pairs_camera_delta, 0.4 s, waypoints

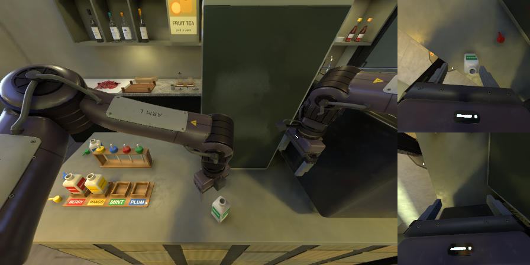R 340 98 492, 0 78 63, 3 -63 78, 110. L 42 208 476, 0 78 62, 82 -36 45, 76. Base. Camera 646, 0 -78 -63

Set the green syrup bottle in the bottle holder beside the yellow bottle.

R: position x=+0 y=+0 z=+0 | L: position x=+48 y=+31 z=+14 rotation rx=+0.1 ry=-3.4 rz=-2.9 | base forward=+0 left=+0 turn_left=+0.0
